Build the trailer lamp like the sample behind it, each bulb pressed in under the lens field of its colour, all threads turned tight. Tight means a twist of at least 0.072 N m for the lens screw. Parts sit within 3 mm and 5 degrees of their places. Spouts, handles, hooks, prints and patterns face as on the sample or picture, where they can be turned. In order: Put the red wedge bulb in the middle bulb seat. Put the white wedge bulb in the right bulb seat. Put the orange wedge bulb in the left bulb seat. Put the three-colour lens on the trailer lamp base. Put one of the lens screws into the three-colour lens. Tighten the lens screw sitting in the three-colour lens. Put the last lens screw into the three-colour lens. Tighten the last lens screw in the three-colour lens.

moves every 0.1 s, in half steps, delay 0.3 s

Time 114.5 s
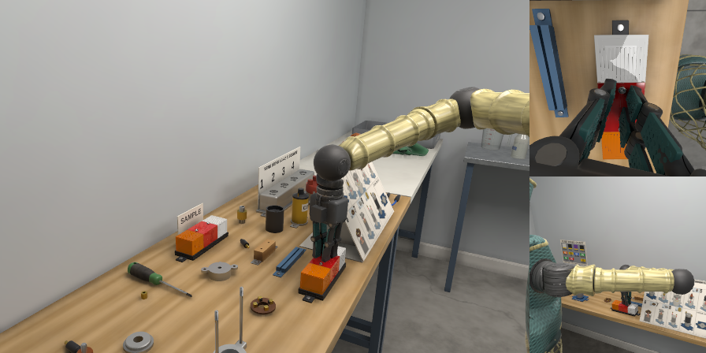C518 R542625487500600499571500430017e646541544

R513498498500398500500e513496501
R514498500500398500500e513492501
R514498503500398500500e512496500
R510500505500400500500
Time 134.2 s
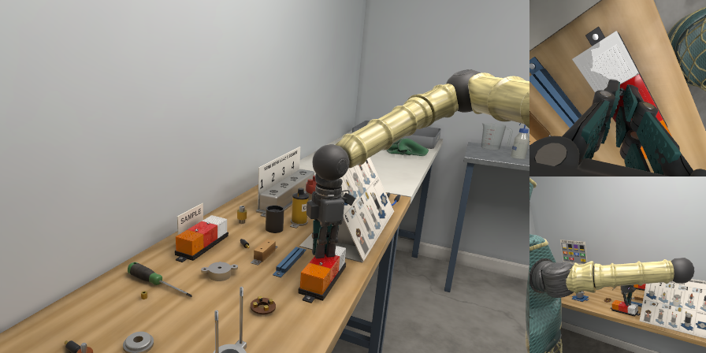C518 R542625489500600500527500404008e642530544

R502504511500604500500
R505504511500610500500
R507504510500610500500
R509504506500608500500
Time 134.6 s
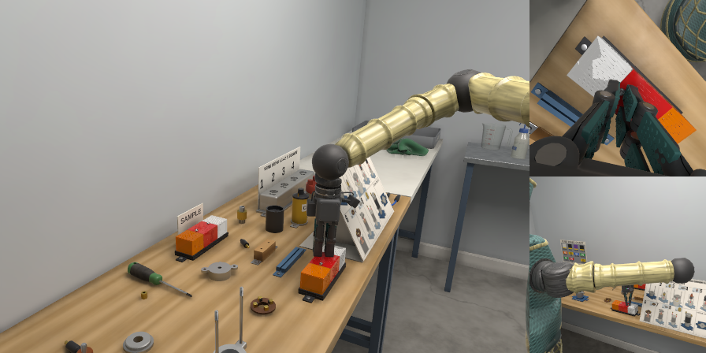C518 R542625490500600500487500401008e642529544

R510504505500606500500
R511504502500604500500
R513504501500604500500
R513504498500606500500
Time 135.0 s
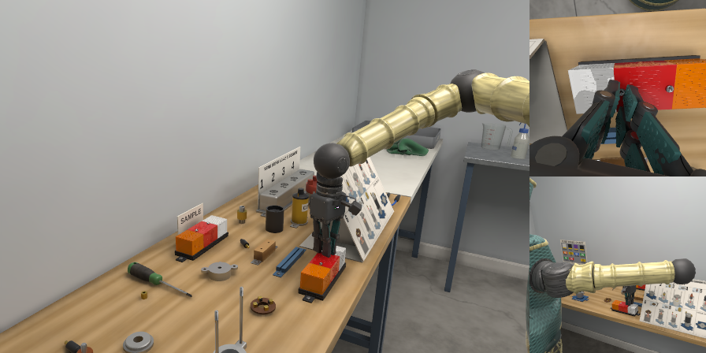C518 R543625492500600500420500440008e645529544

R514504496499606498500
R512504492499606498500
R511504491500604500500
R510504489500602500500
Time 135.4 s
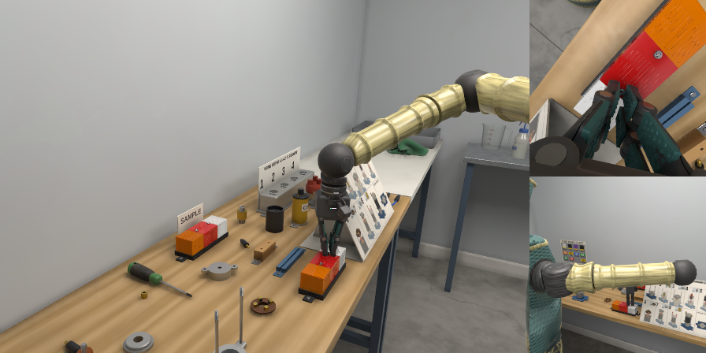C518 R546625493500600500401500512008e648530544

R507504488499600498500
R506504487499600498500
R503504486500600500500
R500504486500602500500
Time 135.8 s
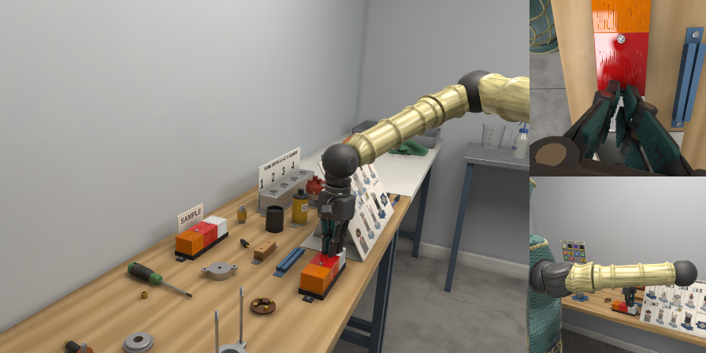C518 R548625492500600500436500577008e650530544

R497504485499602498500
R496504486497602499500
R494504487498600501500
R492504488500600500500
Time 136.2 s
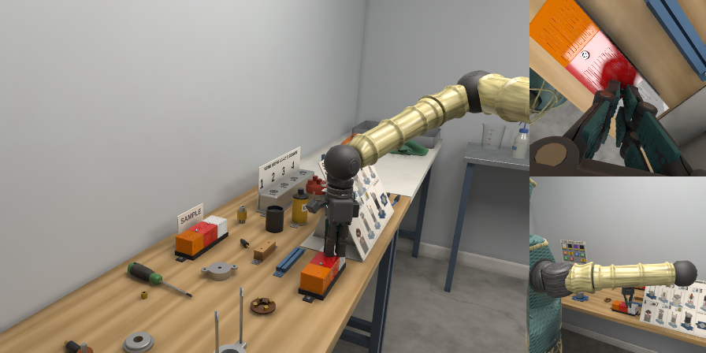C518 R549625489500600500505500600008e649530544

R491504489500600500500
R487504492500602500500
R486504493500604500500
R485504495498606501500
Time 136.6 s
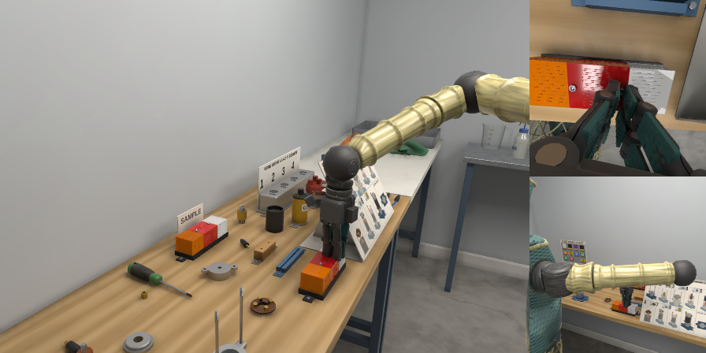C518 R548625487500600500571500571008e647530544

R484504498498606501500
R487506502500604500500
R488506503500604500500e519580497
R489506505500604500500e522586497
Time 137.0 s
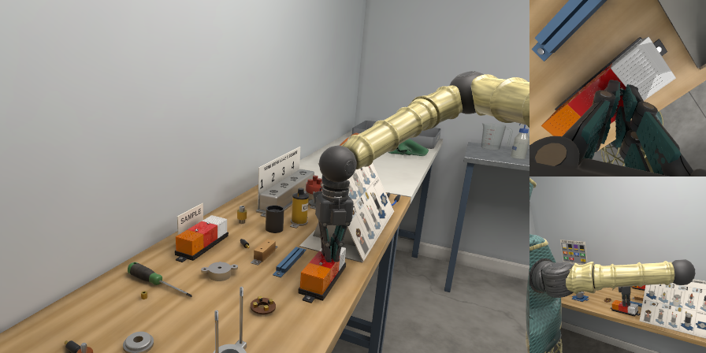C518 R545625486500600500600500502008e644531544

R492506505500590500500e515564497
R495506503500546500500
hold
hold
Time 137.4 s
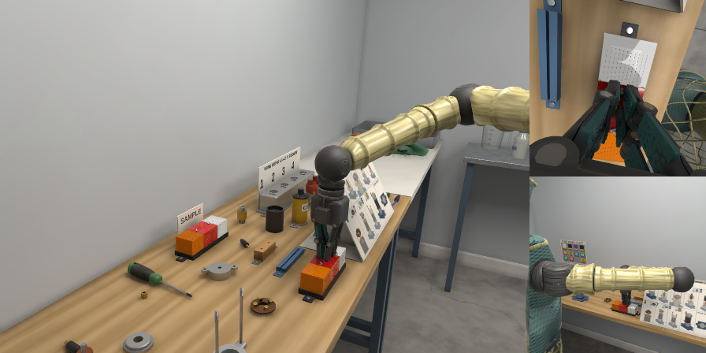C518 R543625487501600500577499437008e645539544

R499506498499502503509
hold
hold
hold
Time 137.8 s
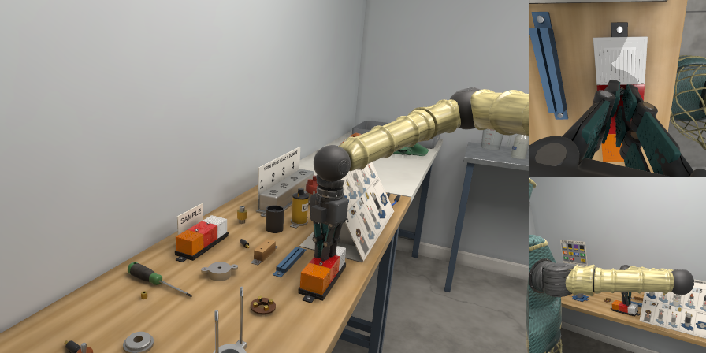C518 R543625487501600500570500429008e645542544

R502506496499488498500
R506504494499450498500
R510504493500416500500
R514502493500400500500e510496501
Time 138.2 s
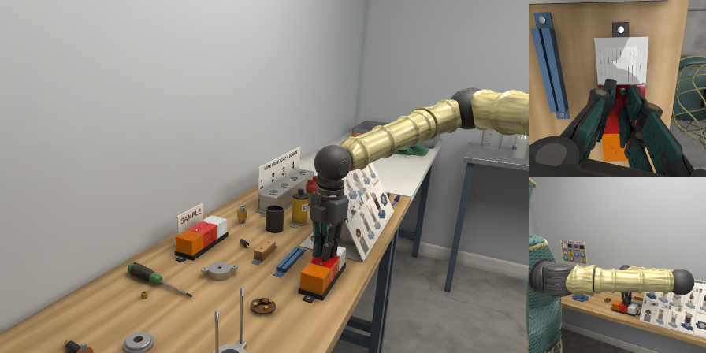C518 R543625487500600500571500430016e646542544

R514502496500396500500e510496501
R512502500500396500500e510496501
R511500502500398500500
R512500507499398498500
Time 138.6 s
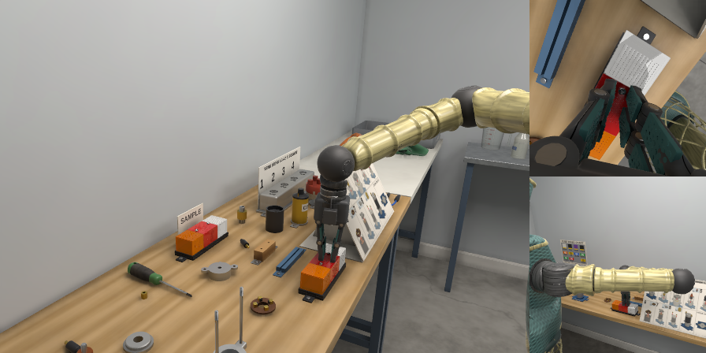C518 R545625486500600500599500484017e647540544

R510500508500400500500
R509500506500402500500e513494501
R507500507500400500500e513496501
R504500509500400500500e510498501
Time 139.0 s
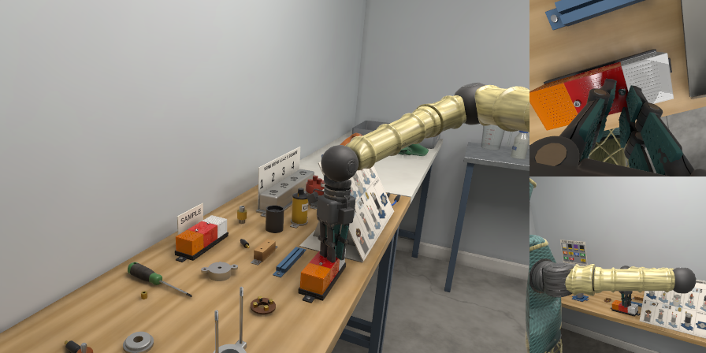C518 R547625487500600500582500557017e649538544

R502500511500402500500
R499500510500402500500
R498500511500402500500
R497500509500400500500
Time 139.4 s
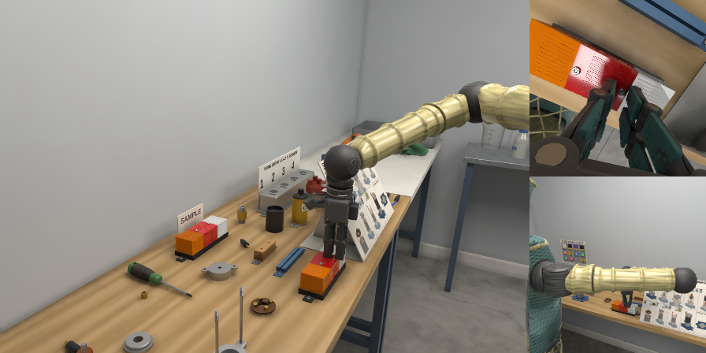C518 R549625489500600500521500598017e651537544

R494500509500402500500e497498499
R493500507500402500500e494500499
R491500508500402500500e496496501
R490500507500400500500e490496499
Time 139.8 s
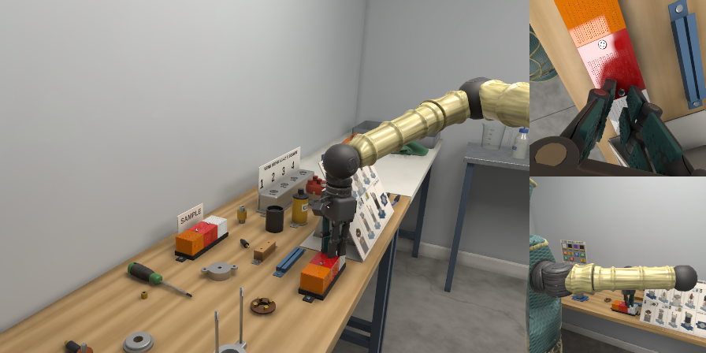C518 R548625491500600500450500586017e651534544

R489500502500398500500e487498499
R487502499500398500500
R487500499500398500500
R488500496500396500500
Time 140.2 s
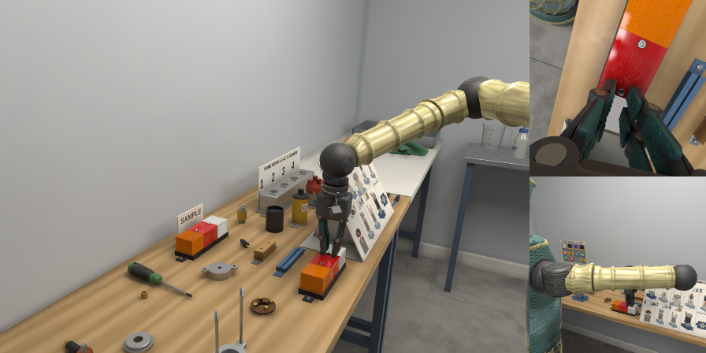C518 R546625493500600500404500529017e650534544

R488502493500398500500e488498500
R490502492500398500500e488500500
R492502491500396500500e484500498
R491504489500394500500
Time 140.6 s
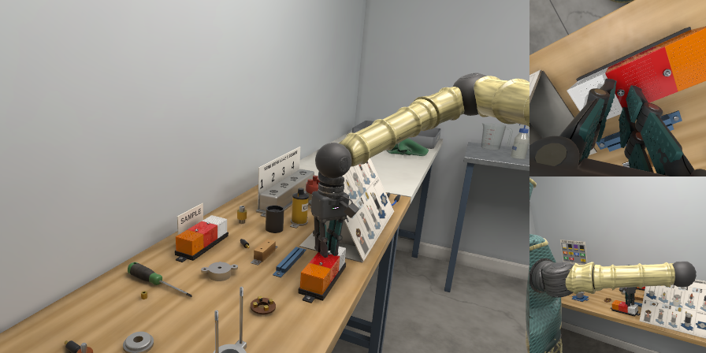C518 R544625492500600500411500454017e647532544

R494504487500392500500
R499506484500392500500e491494501
R503506486500400500500e493500500
R502506492500436500500
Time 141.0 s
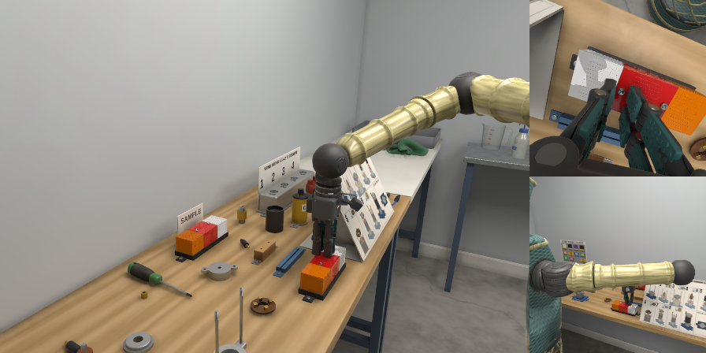C518 R542625491500600500469500405017e644531544

hold
hold
hold
R502506499500500500492
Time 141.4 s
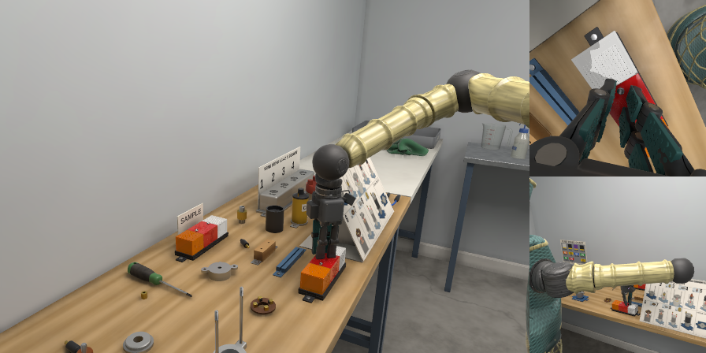C518 R542625488500600500527500404017e642530544

R502506499500500500492
R500506500500500500492
hold
R499506498500502500497
hold
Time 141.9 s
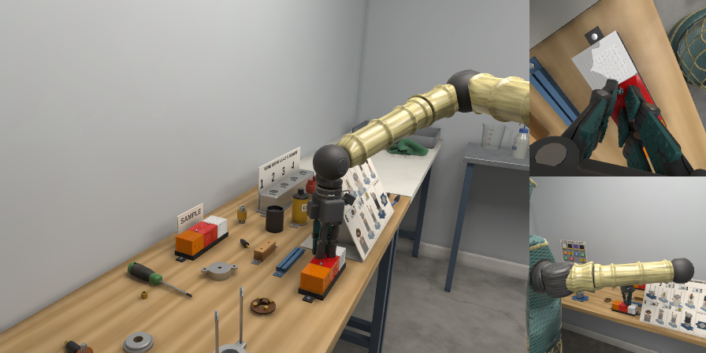C518 R542625488500600500527500404009e642530544

hold
hold
R501506502500526500500
R500506507500568500500
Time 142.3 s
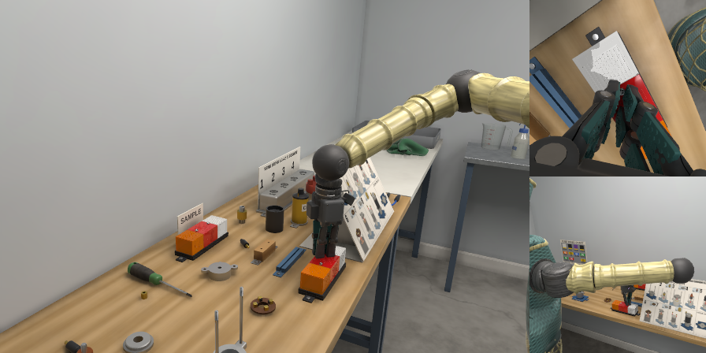C518 R542625489500600500527500404008e642530544

R502506511500598500500
R504506509500610500500
R507506510500612500500
R508506509500610500500
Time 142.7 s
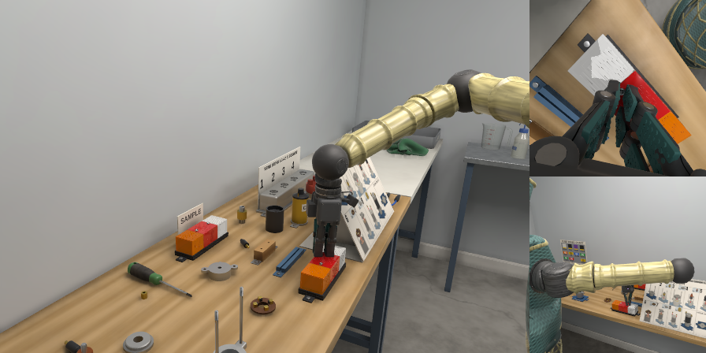C518 R542625490500600500496500400008e642530544

R509506506500606500500
R512506504500606500500
R513506501499606498500
R513506498499606498500
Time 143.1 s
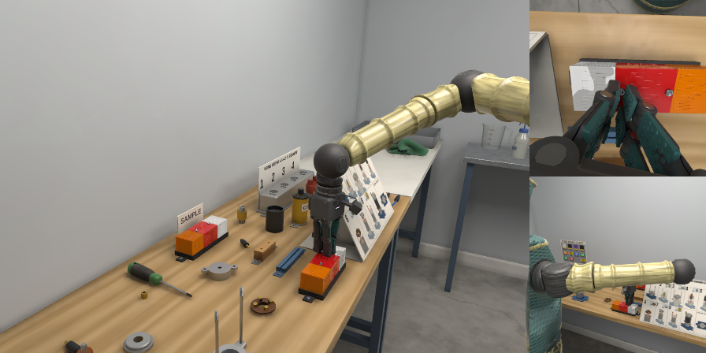C518 R543625492500600500425500433008e645530544

R512506497500606500500
R513506494500606500500
R511506491499604498500
R510506489499602498500
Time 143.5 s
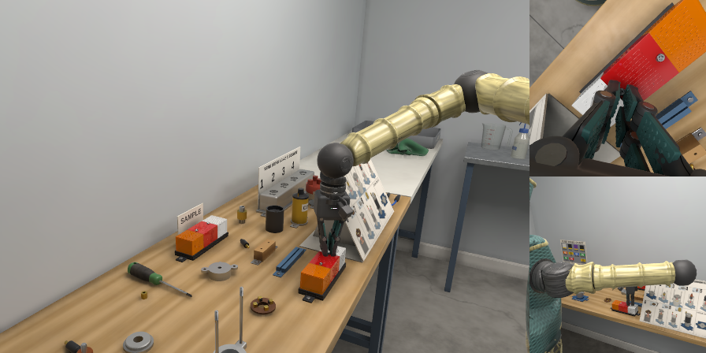C518 R546625493500600500400500504008e647530544

R507506488500602500500
R506506487500602500500
R503506486499600498500
R500506486499600498500
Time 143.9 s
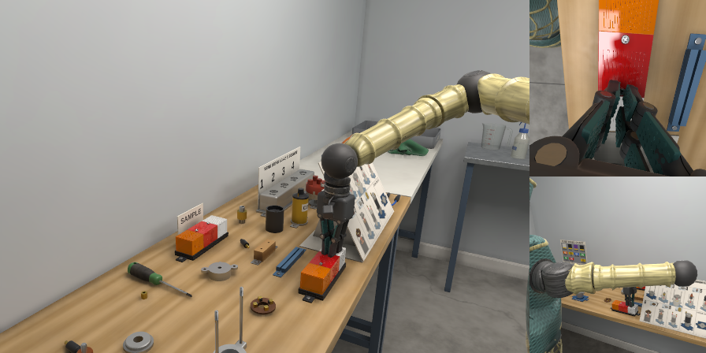C518 R548625492500600500430500572008e649530544

R500506486500602500500
R497506485498602501500
R494506487498602501500
R492506488500600500500
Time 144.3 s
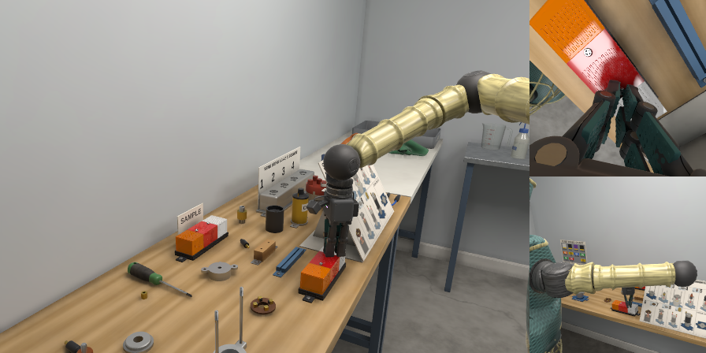C518 R549625490501600500497500600008e649530544

R491506489500600500500
R489506490498602501500
R487506492498604501500
R487506494498606501500
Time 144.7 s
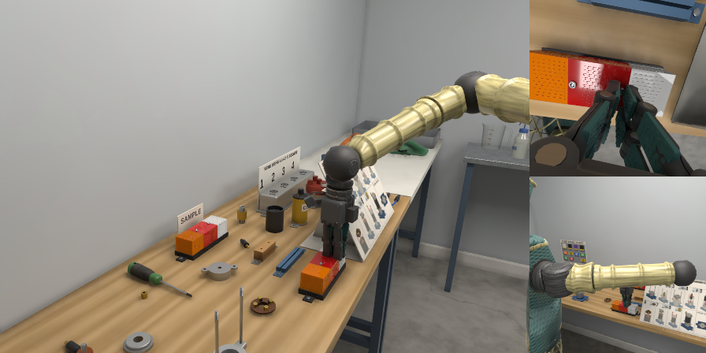C518 R548625487500600501565499576008e647530544

R486506497500606500500
R486506500500606500500
R487506502500606500500e519582497
R488506503500606500500e522588497
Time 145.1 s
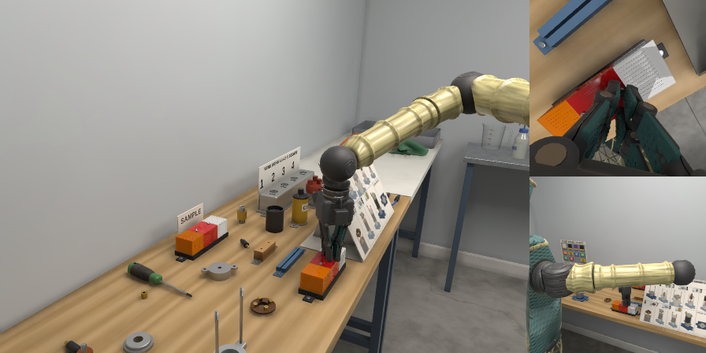C518 R546625486500600500600500510008e645531544

R489506505498602501500
R493506504499562503500
R497506499501520502500
hold
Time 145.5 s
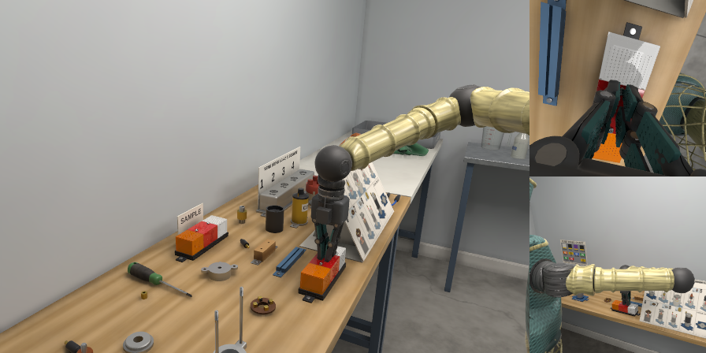C518 R543625487501600500581499441008e645540544

hold
R499506498498502501509
hold
hold
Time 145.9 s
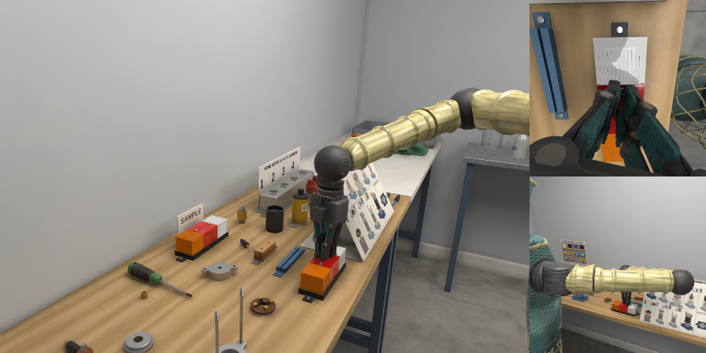C518 R543625487500600500570500429008e646542544

hold
R502506496500484500500
R506504494500446500500
R510504493500412500500e508496502
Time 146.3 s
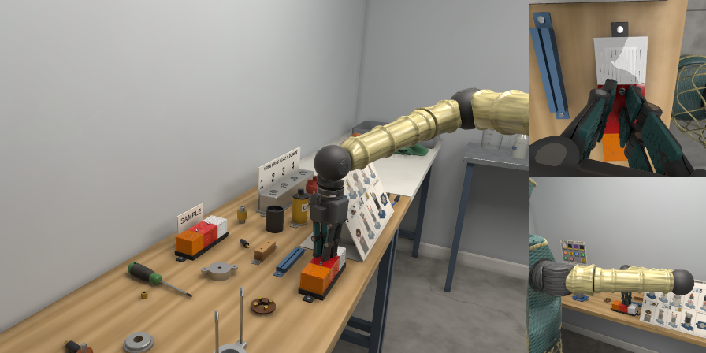C518 R543625487500600500570500429016e646542544

R514502496499400498500e511496502
R513502498500398500500e510496501
R513502501500396500500e510492501
R513500501500396500500e510488501
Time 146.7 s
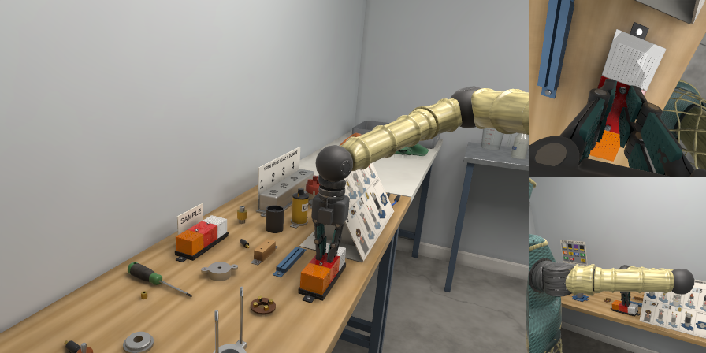C518 R544625486500600500595500468017e646541544

R511500502500398500500e513492501
R510500505500400500500e513494501
R510500508500402500500e513492501
R507500510500402500500e510492501
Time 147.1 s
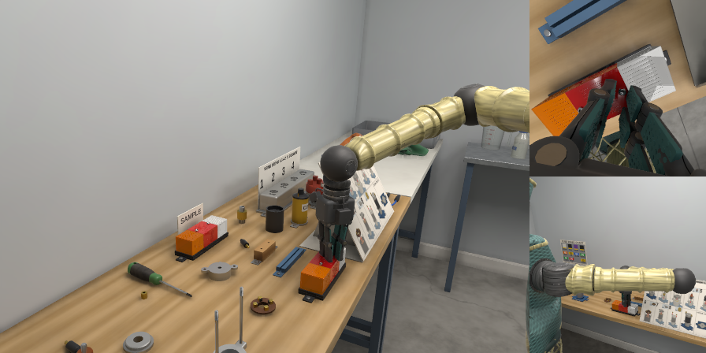C518 R547625486500600500590500543017e648539544

R504500509500402500500e507492500
R501500509500400500500e506490501
R499500510500400500500e503492501
R499500513500402500500e502496499
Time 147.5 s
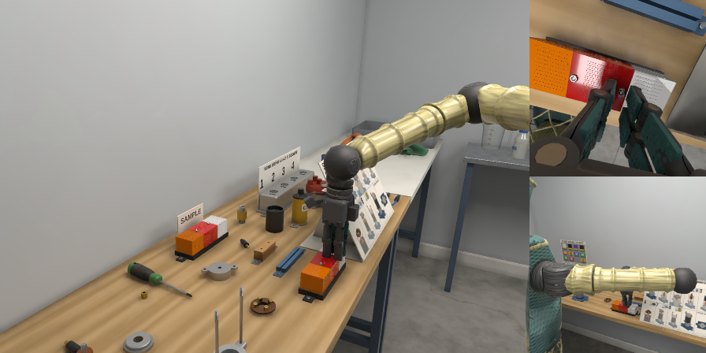C518 R549625488500600500538500593017e651537544

R496500512500402500500e500494500
R495502510500402500500e498490501
R493500507500402500500e496494501
R490500507500402500500e493496500
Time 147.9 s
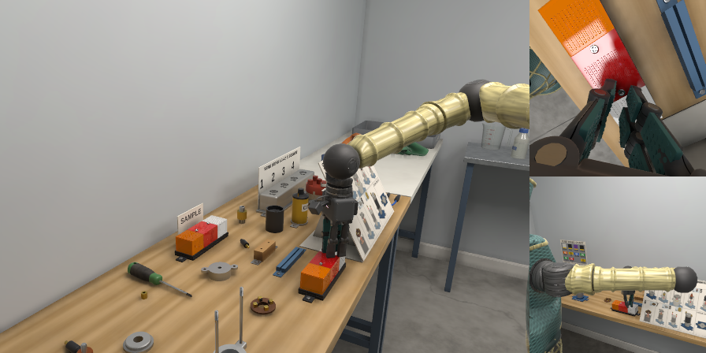C518 R548625491500600500465500594017e652536544

R489502505500400500500e487496499
R488500500500398500500e488494500
R487502499500398500500e486496500
R487502499500398500500e486496500
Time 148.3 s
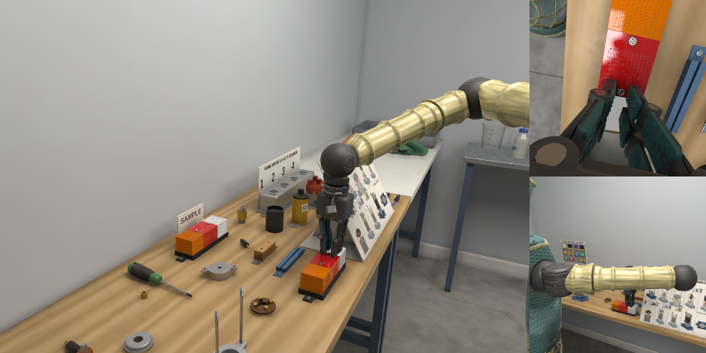C518 R547625493500600500411500546017e651534544

R488502496500396500500e483492499
R488502493500396500500e483496499
R490502492500396500500
R491504489500396500500
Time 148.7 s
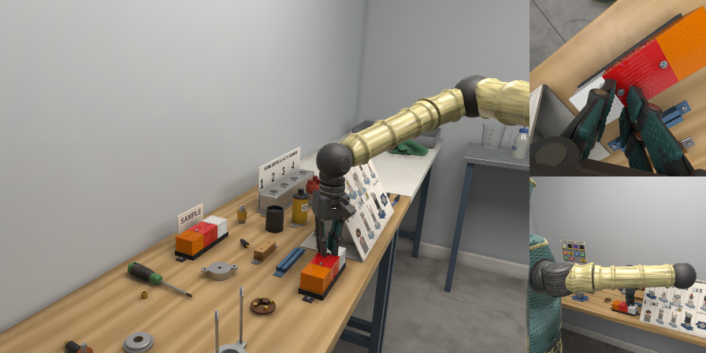C518 R544625493500600500404500471017e648533544

R492504488500394500500e486492500
R494506487500392500500e487500499
R498506487500392500500e487498499
R501506487500404500500e490496499
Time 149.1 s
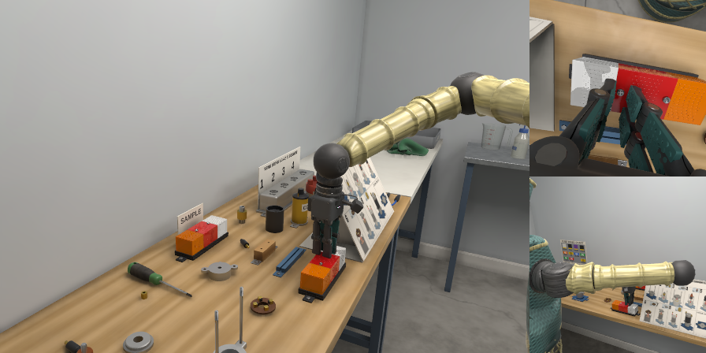C518 R542625491500600500453500412017e644531544

R502508492500442500500
hold
hold
R500506500500500500491
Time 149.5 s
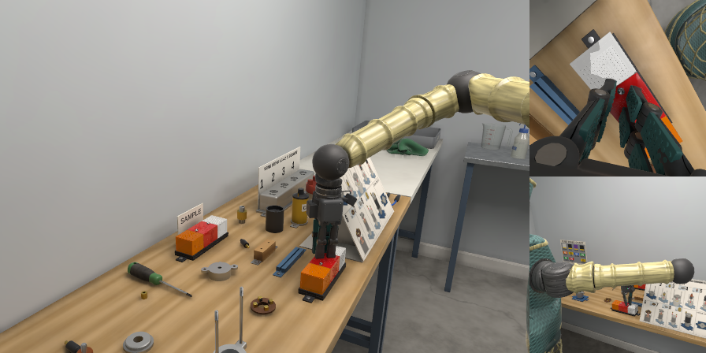C518 R542625489500600500523500403017e642530544

hold
R500506500
R501506497500500500497
hold
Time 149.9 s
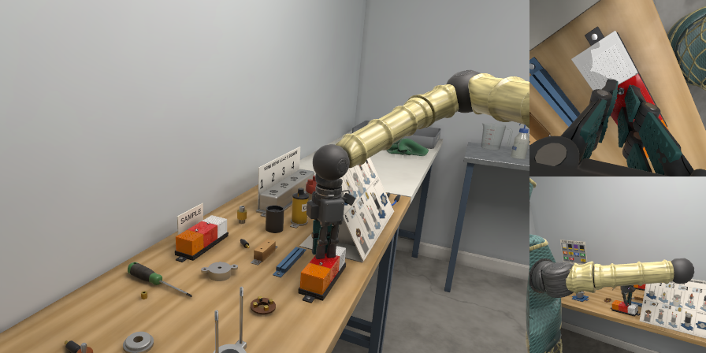C518 R542625489500600500527500404008e642530544

hold
hold
R501506502498530501500
R500506507498574501500
R502506511500600500500e509512499
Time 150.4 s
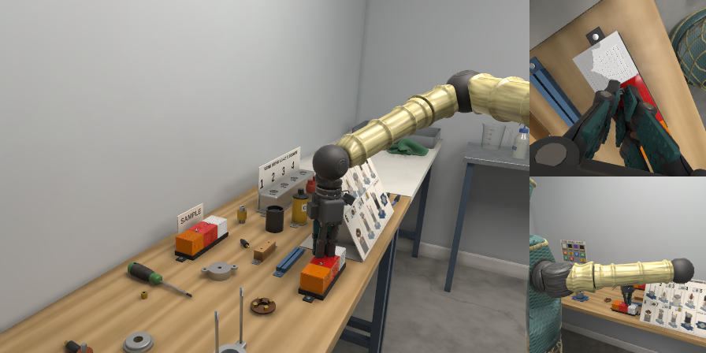C518 R542625489500600500528500404008e642530544

R505506511499608498500e513512501
R507506510500610500500e512512500
R508506509500610500500e514512500
R510506505500608500500e514510500
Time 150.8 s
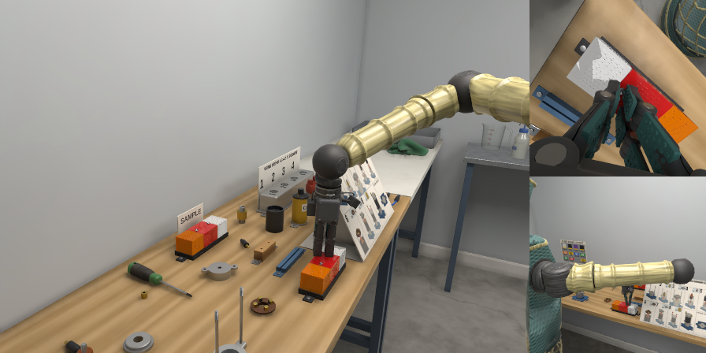C518 R542625490500600500484500401008e643531544

R512506504500606500500e514506500
R513506501499606498500e514510500
R513506498499606498500e514512500
R512506497500606500500e512510500
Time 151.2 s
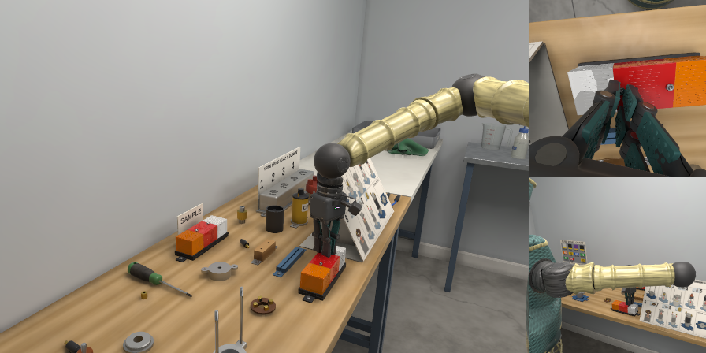C518 R543625493500600500418500442008e646532544

R513506494500606500500e512510500
R511506491499604498500
R510506489499602498500
R507506488500602500500
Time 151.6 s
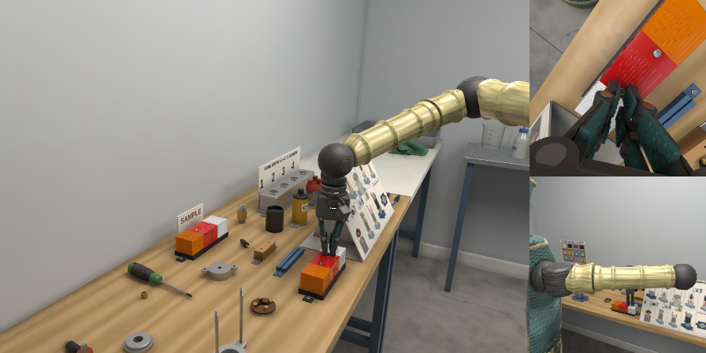C518 R546625493500600500401500516007e650534544

R506506487500602500500e504512499
R503506486499600498500e503514501
R501506487499600498500e494512499
R500506486500602500500e498508501
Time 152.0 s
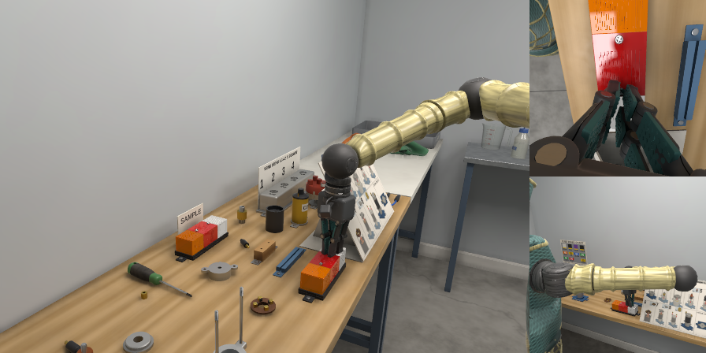C518 R548625492500600500439500579008e651535544

R498506487500602500500e492510498
R498506487499602498500e496512501
R494506487497602499500e492514498
R492506488498602501500
